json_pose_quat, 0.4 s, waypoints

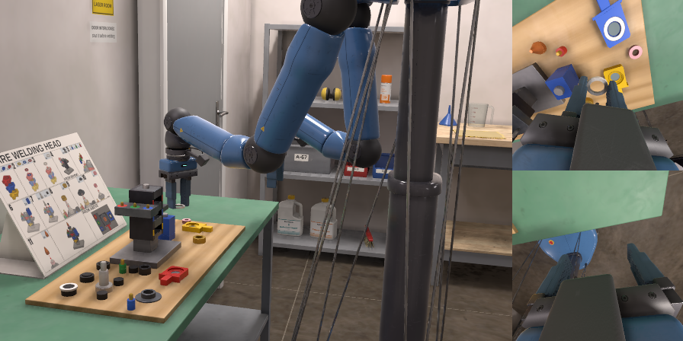R 292 -325 970, 0 0 -100, 0 -100 0, 94. L 498 -27 955, 0 0 -100, -54 -84 0, 34. Base. Camera -88 1485 1395, 23 -95 -21, -97 -24 3
{"right": {"position": [0.292, -0.325, 0.970], "rotation": [0.000, 1.000, 0.000, 0.001], "gripper": 0.094}, "left": {"position": [0.498, -0.027, 0.955], "rotation": [0.002, -0.959, 0.282, 0.000], "gripper": 0.034}, "base": [0.000, 0.000, 0.000]}

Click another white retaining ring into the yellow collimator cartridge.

{"left": {"position": [0.467, -0.056, 0.919], "rotation": [-0.001, -0.948, 0.319, 0.002], "gripper": 0.031}}
